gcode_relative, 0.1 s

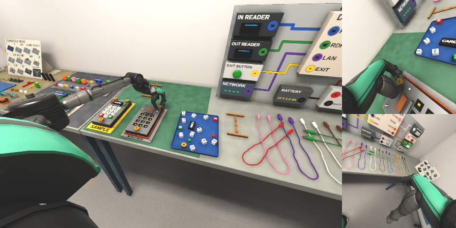R 289 -398 362, -1 1 -100, 94 -34 -1, 96, tips 15 -12 123, 21 106 124, 4 106 125, -13 107 122, -28 104 102. L 572 445 47, 0 0 -100, -98 22 0, 13, tips 13 -33 123, 24 -60 125, 6 -63 125, -10 -43 56, -22 -42 51. Base. Camera 97 47 505, 64 43 -64, 54 -84 -3

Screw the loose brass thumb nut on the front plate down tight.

T2 G91 G1 X0.1 Y0.2 Z0.9 A0.1 B0.5 C-8.9 S0.0
